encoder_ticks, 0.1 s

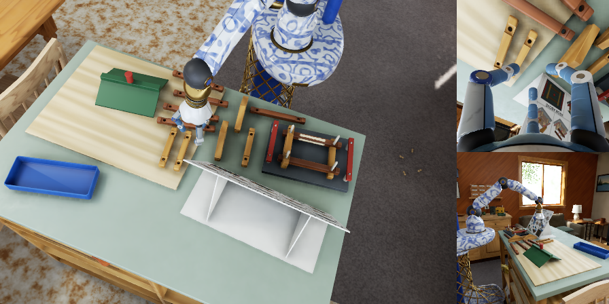R joints 29 42 -10 81 5 55 -118, 505 -324 119, 1 -5 -100, 18 98 -5, 51, tips 0 -34 147, 29 17 147, -29 17 147. Torso joints 572. Base. Camera 1101 -265 1022, -51 5 -86, -3 100 7
2376,2524,1939,2973,2107,2679,703,51,0,-34,147,29,17,147,-29,17,147,572,0,0,2048

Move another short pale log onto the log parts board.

2306,2463,1920,3062,2111,2660,747,50,0,-33,147,29,17,147,-29,17,146,572,0,0,2048
